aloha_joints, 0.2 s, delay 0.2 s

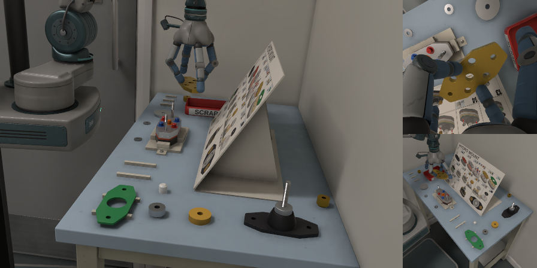R joints -80 86 6 112 -1 62 -19, 423 132 151, 0 1 -100, 97 24 1, 38, tips 0 -29 156, 98 0 156, 0 28 156, -98 0 156. Torso joints 596. Base. Camera 395 -987 430, 6 93 -37, 100 -3 7
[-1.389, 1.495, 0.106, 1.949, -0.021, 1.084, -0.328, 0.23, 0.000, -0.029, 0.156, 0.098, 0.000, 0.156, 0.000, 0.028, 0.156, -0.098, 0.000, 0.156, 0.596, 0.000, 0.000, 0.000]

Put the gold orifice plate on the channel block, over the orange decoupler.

[-1.418, 1.743, 0.148, 1.965, -0.013, 1.032, -0.259, 0.14, 0.000, -0.016, 0.150, 0.098, 0.000, 0.156, 0.000, 0.007, 0.146, -0.097, 0.000, 0.156, 0.596, 0.000, 0.000, 0.000]
